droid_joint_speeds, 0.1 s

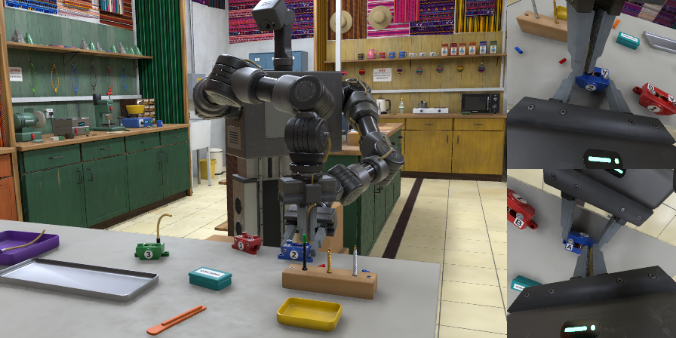R joints 100 15 -118 53 -75 23 140, 666 -258 50, 0 0 -100, 20 98 0, 7. L joints 58 -12 -78 59 -7 -30 -120, 647 -267 18, 64 -66 -40, -72 -69 0, 54. Torso joints 699. Camera 1556 -756 347, -91 39 -15, 40 92 -2

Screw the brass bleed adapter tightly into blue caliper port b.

[0.00, -0.01, 0.00, -0.01, 0.00, 0.00, 0.00, 0.80, 0.00, 0.00, 0.00, 0.00, 0.00, 0.00, 0.00, 0.60, 0.000]
